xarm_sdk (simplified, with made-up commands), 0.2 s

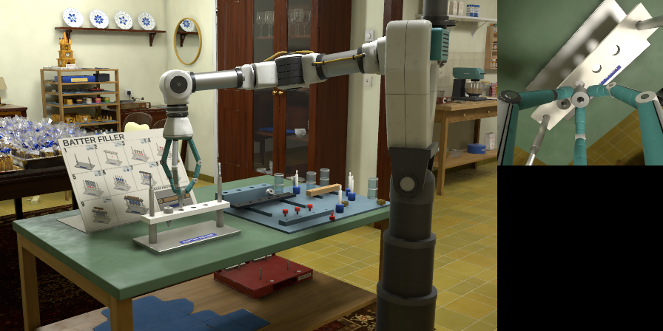R 621 38 147, -3 2 -100, -98 17 4, 21, tips 0 -16 199, 15 8 199, -15 9 199. Base. Camera -200 1322 507, 42 -89 -19, -90 -43 0
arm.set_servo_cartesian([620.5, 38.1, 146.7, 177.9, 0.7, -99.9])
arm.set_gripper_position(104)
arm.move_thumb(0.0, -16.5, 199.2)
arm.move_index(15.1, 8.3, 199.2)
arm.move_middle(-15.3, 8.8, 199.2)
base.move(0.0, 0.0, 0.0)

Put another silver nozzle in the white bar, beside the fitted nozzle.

arm.set_servo_cartesian([620.5, 37.6, 134.5, 178.1, 0.6, -99.9])
arm.set_gripper_position(31)
arm.move_thumb(0.0, -7.0, 196.6)
arm.move_index(1.6, 0.8, 194.2)
arm.move_middle(-2.0, 0.9, 194.2)
base.move(0.0, -0.3, 0.0)
